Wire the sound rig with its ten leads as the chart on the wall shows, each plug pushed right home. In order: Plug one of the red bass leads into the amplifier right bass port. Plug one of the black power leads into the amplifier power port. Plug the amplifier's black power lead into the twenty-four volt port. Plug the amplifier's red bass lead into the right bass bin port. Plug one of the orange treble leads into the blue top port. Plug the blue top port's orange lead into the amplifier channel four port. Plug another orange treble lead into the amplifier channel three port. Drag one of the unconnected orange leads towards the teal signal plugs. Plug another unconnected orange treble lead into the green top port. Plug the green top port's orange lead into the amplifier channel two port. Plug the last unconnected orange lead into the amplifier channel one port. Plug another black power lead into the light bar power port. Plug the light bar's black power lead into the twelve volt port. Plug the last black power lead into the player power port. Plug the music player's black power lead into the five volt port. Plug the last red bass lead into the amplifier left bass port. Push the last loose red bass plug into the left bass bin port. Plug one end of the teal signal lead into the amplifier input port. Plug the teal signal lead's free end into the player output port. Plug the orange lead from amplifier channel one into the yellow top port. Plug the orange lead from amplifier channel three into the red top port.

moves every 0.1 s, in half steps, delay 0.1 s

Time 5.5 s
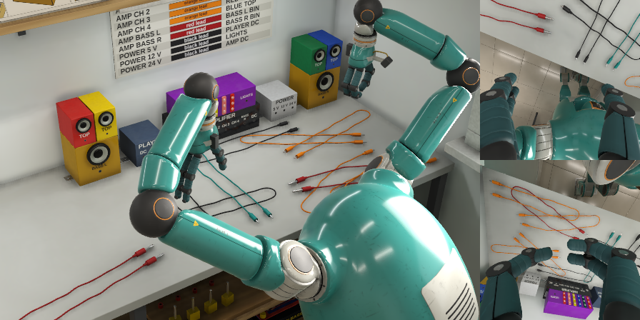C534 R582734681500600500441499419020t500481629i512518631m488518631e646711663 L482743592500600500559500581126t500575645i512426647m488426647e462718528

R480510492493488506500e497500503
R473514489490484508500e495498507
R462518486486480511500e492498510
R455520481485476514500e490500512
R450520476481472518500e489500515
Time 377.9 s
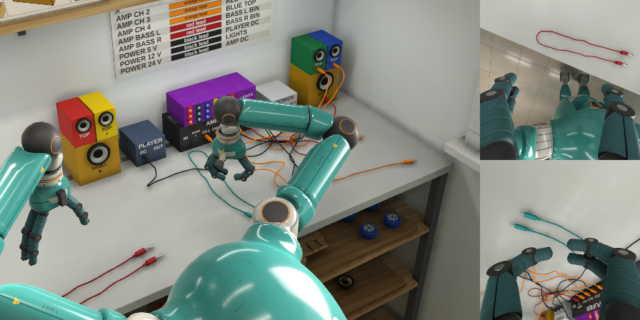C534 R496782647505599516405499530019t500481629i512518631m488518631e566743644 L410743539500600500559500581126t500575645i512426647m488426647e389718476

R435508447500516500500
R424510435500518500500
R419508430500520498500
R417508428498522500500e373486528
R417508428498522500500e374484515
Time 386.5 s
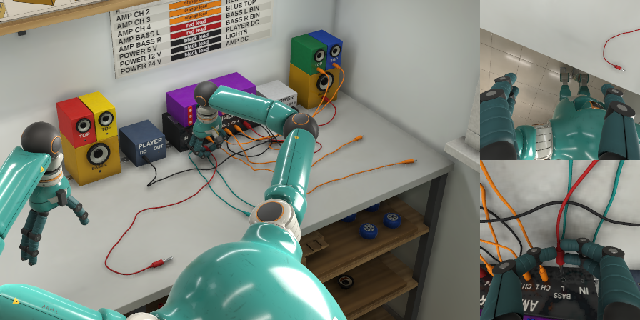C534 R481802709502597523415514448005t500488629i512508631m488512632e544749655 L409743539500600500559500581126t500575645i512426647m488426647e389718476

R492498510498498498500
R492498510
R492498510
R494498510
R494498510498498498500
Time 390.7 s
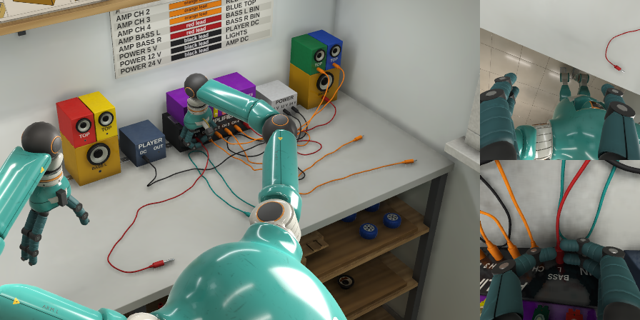C534 R474802720502597523416514447006t500487629i512508630m488512631e530752658 L410743539500600500559500581126t500575645i512426647m488426647e389718476

Rt500495501i500509501m500506500
Rt500496501
R500502500i500502500m500502500
hold
hold
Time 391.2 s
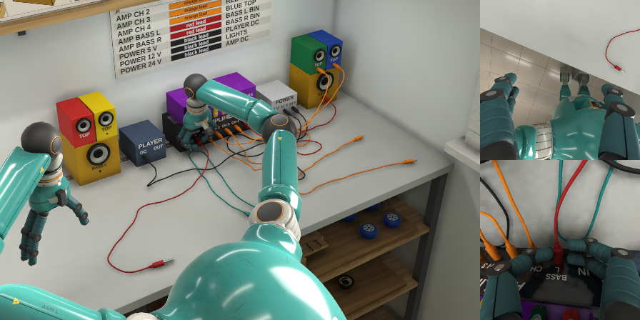C534 R474802719502597523417514447018t500482629i512517631m488517630e530752658 L409743539500600500559500581126t500575645i512426647m488426647e389718476

Rm500499500
R502498500
R507474492
R514446481498500502500t500499500m500501500
R529430457495500507500t500500499
R545432433492502512500i500501500
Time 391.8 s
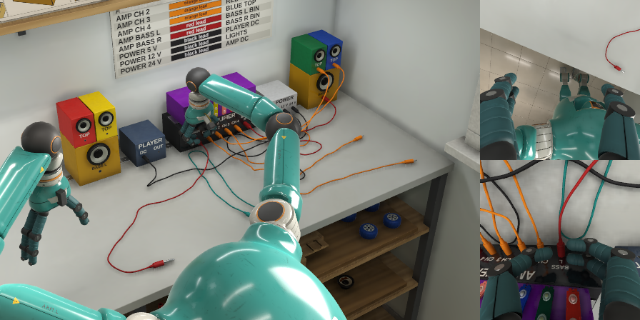C534 R477792715500598521416512447019t500481630i512517630m488517630e536748657 L409743539500600500559500581126t500575645i512426647m488426647e389718476

R547440414491506514500m500501500
R538452402490512512500
R511472393492526508500
R485492386495540503500
R471504384496546501500
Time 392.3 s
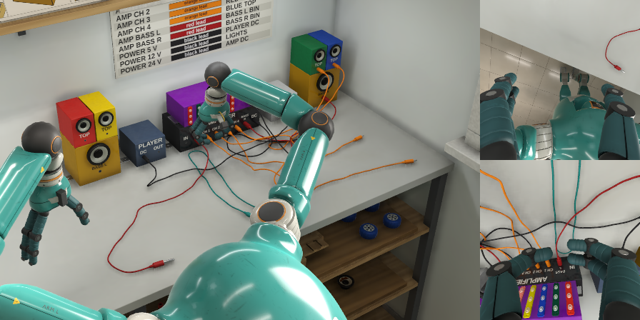C534 R484782691493598517409501460019t500481629i512518630m488518631e553744651 L410743539500600500559500581126t500575645i512426647m488426647e389718476

R467508384496550501500
R465510385496552501500
R463510385498550500500e462494512
R463510387498550500500t500500501
R463510387498550498500
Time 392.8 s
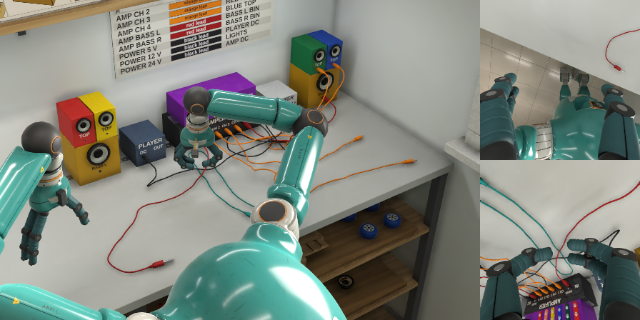C534 R475784660500598519400499505019t500481629i512518630m488518631e549743652 L409743539500600500559500581126t500575645i512426647m488426647e389718476

R465510387496550499500
R465508387498552500500
R466508389498552500500e411486505
R464508389498550500500e405482498
R464508389498550500500e400482491
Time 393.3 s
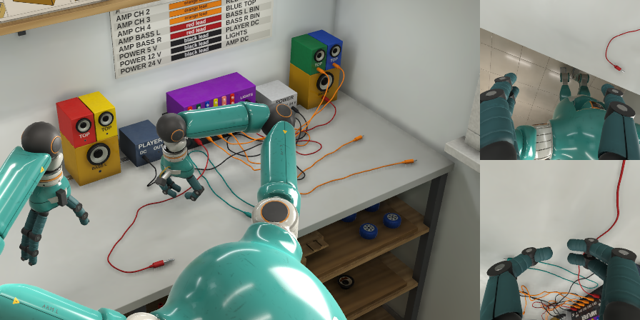C534 R465786629508598516413500550019t500481630i512518630m488518631e528742656 L409743539500600500559500581126t500575645i512426647m488426647e389718476

R466508389498552500500e396484484
R466508389498552500500e398480475
R466508391498550500500
R469506406498544500500
R476504425498536500500
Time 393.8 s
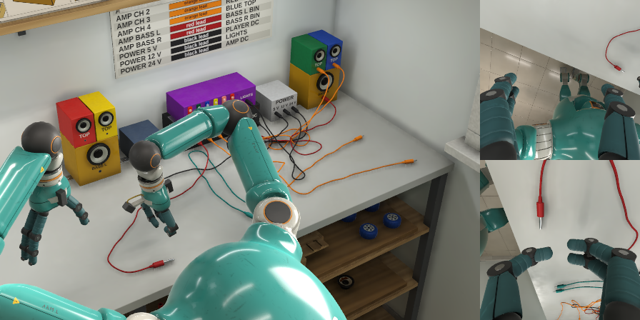C534 R455788597515598510447499585019t500481630i512518630m488518631e496735648 L409743539500600500559500581126t500575645i512426647m488426647e389718476

R485504448498524500500
R491502469500514500500
R495502487
R498500498498502500500
R500500502
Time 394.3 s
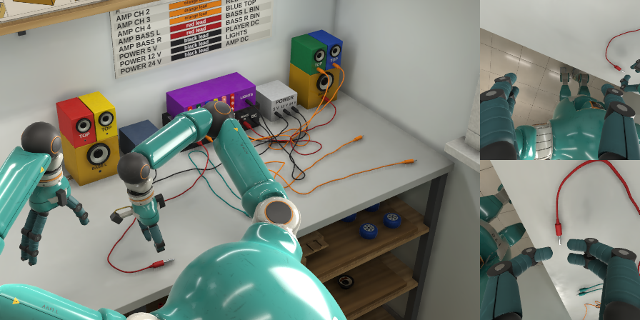C534 R453789589516598508459499591019t500481630i512518630m488518631e489734644 L409743539500600500559500581126t500575645i512426647m488426647e389718476

hold
hold
hold
R497526497500498500500
R495554495500496500500
R492564493500494500500
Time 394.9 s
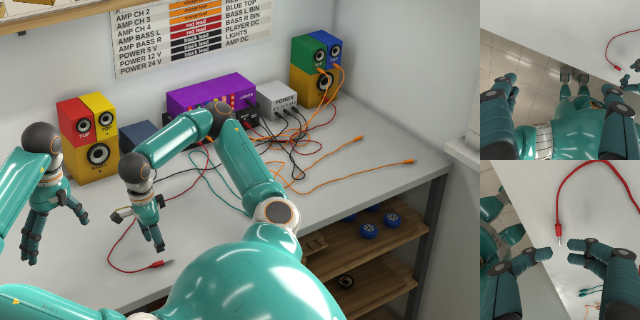C534 R453793588516598507458500591019t500481630i512518630m488518631e488737645 L410743539500600500559500581126t500575645i512426647m488426647e389718476

R492560493
R497552495500498500500
R500542500
R500528500
R500514500e497500497
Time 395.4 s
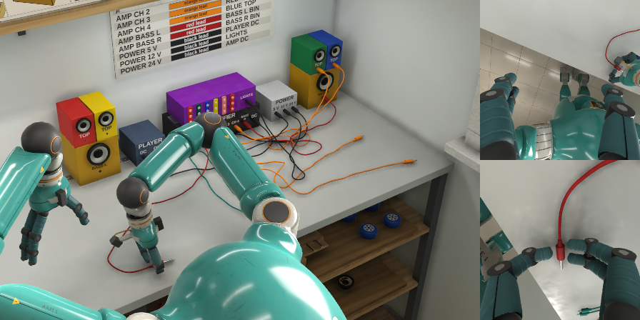C534 R452806587516598508455500590019t500481630i512518630m488518631e484743645 L409743539500600500559500581126t500575645i512426647m488426647e389718476

R500506500
hold
hold
Rt500504500i500497502m500496500
Rt500505500i500496501m500495500
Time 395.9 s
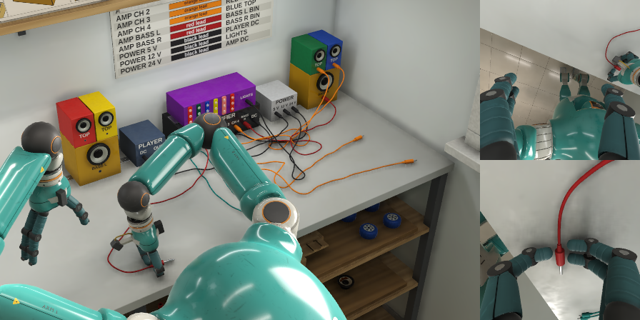C534 R452808588515598508455500590018t500482630i512517629m488517631e485743645 L409743539500600500559500581126t500575645i512426647m488426647e389718476

R502500500m500495500
Rt500504500i500496501m500495500
Rt500503500i500496501m500495500
Rt500498500i500496501m500500499
Ri500496500m500501499
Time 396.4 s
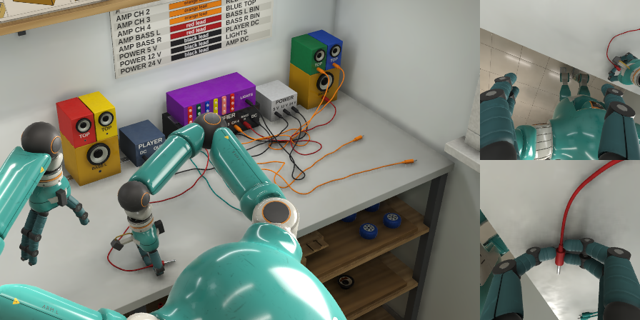C534 R452808587515598508455500590008t500486630i512512630m488512631e485743645 L409743539500600500559500581126t500575645i512426647m488426647e389718476

Rt500503498i500499500m500497499
Rt500510495i500497498m500492497
Rt500514492i500493496m500489495
Rt500514492i500491495m500488494
Rt500513492i500490495
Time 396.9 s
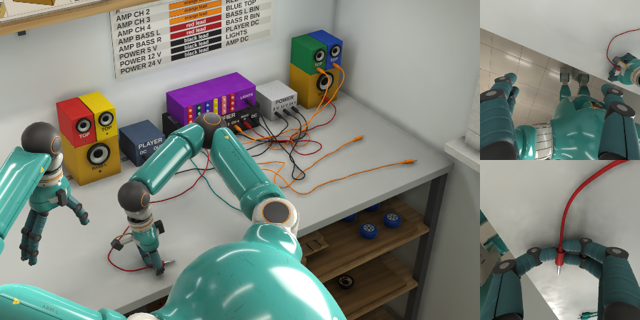C534 R452808587516598508455500590006t500488629i512510630m488511630e485743645 L409743539500600500559500581126t500575645i512426647m488426647e389718476

hold
R500496500m500487494
R500472500
R499446504500498500500
R494424518500486500500
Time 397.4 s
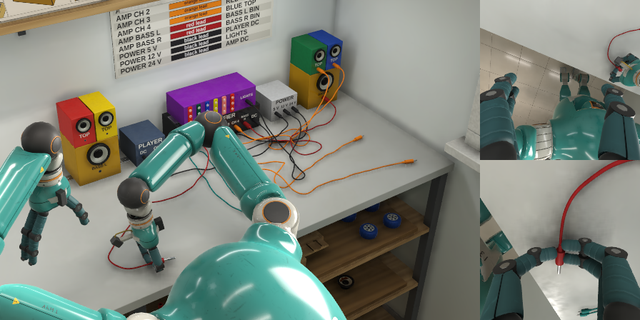C534 R452803588516598508455500589005t500488629i512510630m488511631e485742645 L409743539500600500559500581126t500575645i512426647m488426647e389718476

R485418534500472500500
R474442559500452500500
R464474579500438500500e528502514
R460494587500432500500e534500517
R460496589502428502500e532500514
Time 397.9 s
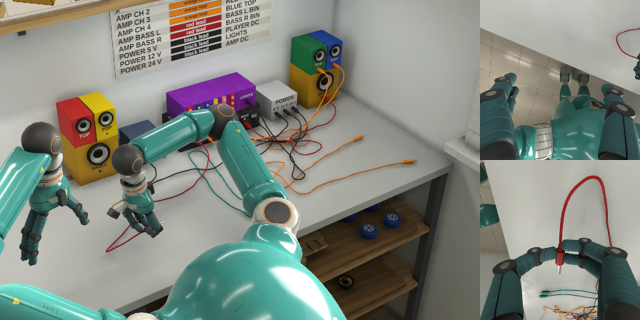C534 R445789602511599513424500565005t500488630i512509630m488511631e492738647 L409743539500600500559500581126t500575645i512426647m488426647e389718476

R462496588502428502500t500514491i500490495m500487493e530510516
R462498588500428502500e528516516
R460498589500430502500
R460496589500430502500
R460496589502428500500
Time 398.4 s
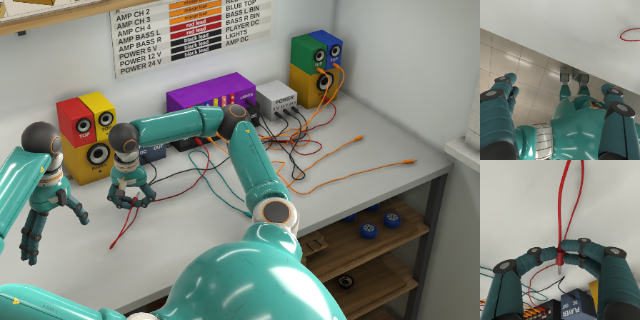C534 R433788629499599516400500498005t500488630i512509630m488511631e501741652 L409743539500600500559500581126t500575645i512426647m488426647e389718476

R460498589502428502500
R458500591500430502500
R459506593500434502500e501512504
R454524588502450502500
R452542580502468502500
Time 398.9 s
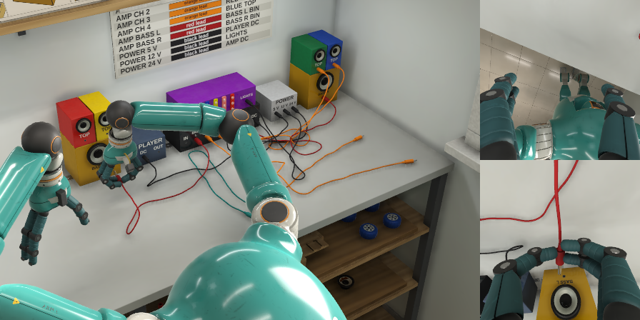C534 R421790654490599513418500443005t500488630i512509630m488511631e501746653 L410743539500600500559500581126t500575645i512426647m488426647e389718476

R460554562
R474556540
R484542522502498502500
R490524512
R495512505
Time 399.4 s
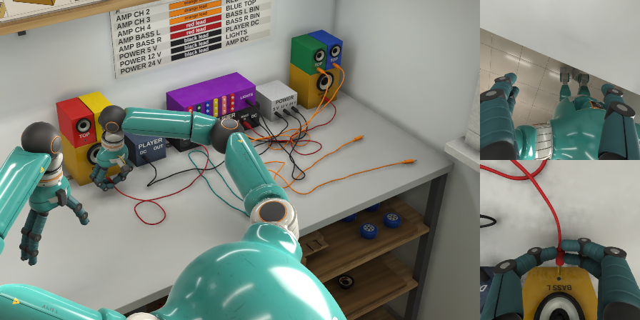C534 R415802664489599513422500437005t500488630i512509630m488511631e496752653 L409743539500600500559500581126t500575645i512426647m488426647e389718476

R498504500500500500500
hold
hold
R498498500
R495498505500502500500
R493498508
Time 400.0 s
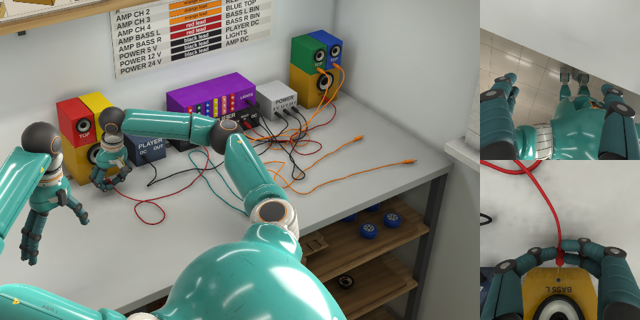C534 R414802665489599513422500437005t500488630i512509630m488511631e495753653 L409743539500600500559500581126t500575645i512426647m488426647e389718476

R494498510500502500500
R494498510500502500500
R494498510500504500500
R493498508
R493500508
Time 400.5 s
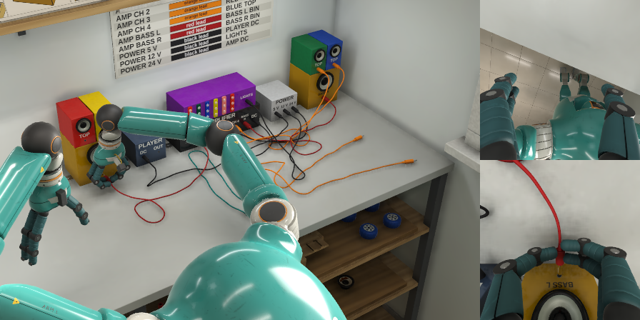C534 R413802667490599513421500439005t500488630i512509630m488511631e493753652 L409743539500600500559500581126t500575645i512426647m488426647e389718476

R494504510
R494506510
R495504507
R495500507
R494498510
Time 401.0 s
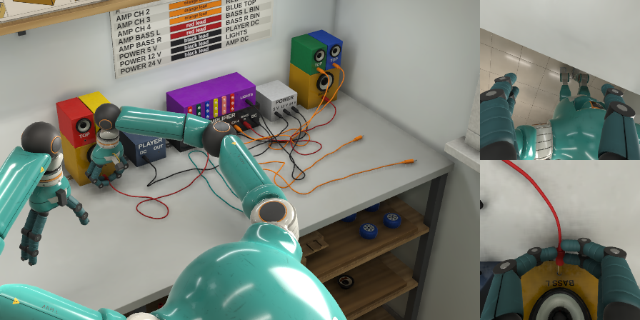C534 R411803670490599513421500439005t500488630i512509630m488511631e491754651 L409743539500600500559500581126t500575645i512426647m488426647e389718476

R492498510
R494500510
R494500510
R490500512
R490500512
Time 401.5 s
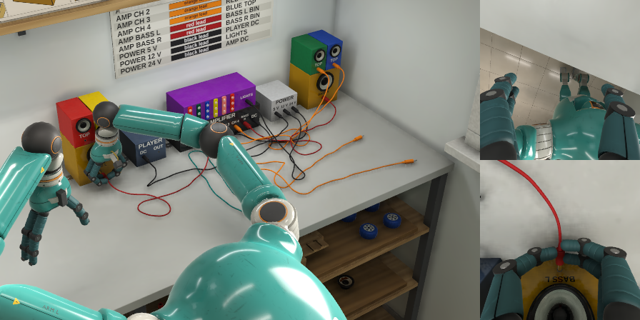C534 R410802672490599513421500439005t500488630i512509630m488511631e489754650 L410743539500600500559500581126t500575645i512426647m488426647e389718476

R490500512
R490500512502500502500
R489500517
R489502517505500503500
R488500519505500505500
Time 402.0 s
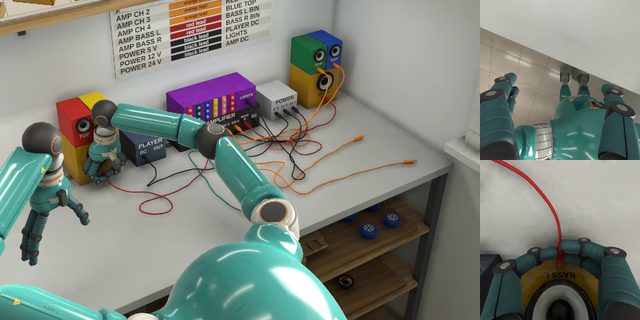C534 R408802674489598515420500439005t500488630i512509629m488511632e487754649 L410743539500600500559500581126t500575645i512426647m488426647e389718476

R489500517505500503500
R489500517505500503500
R491500516505500503500
R490500519505500505500
R488500521
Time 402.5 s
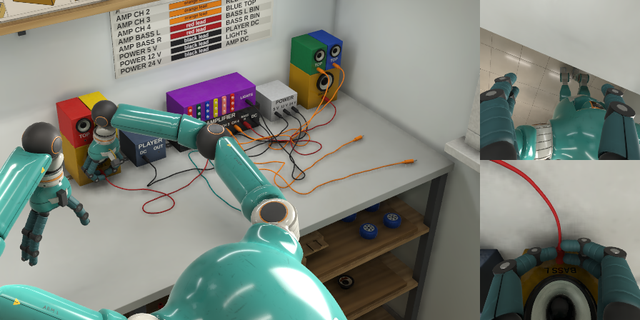C534 R407802676487598518421500439005t500488630i512509629m488511632e487754649 L410743539500600500559500581126t500575645i512426647m488426647e389718476

hold
R490500519
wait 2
R496500511
R501500504t500509494i500496498m500492495
R500502502t500500497i500503500m500500497
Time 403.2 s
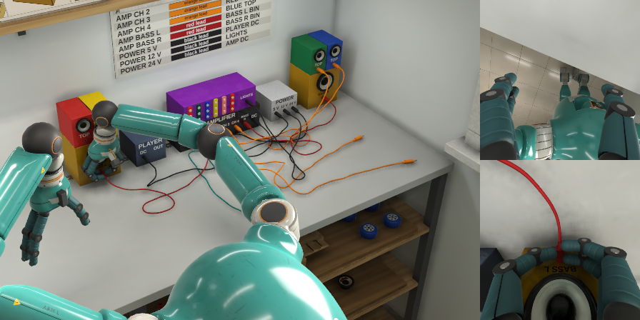C534 R407802676486597518421500439005t500488630i512509629m488511632e488754650 L410743539500600500559500581126t500575645i512426647m488426647e389718476

Rt500495499i500507501m500505498
Rt500494500i500508502m500506499
Ri500507502m500506500
Ri500503501m500502501
Rt500499500
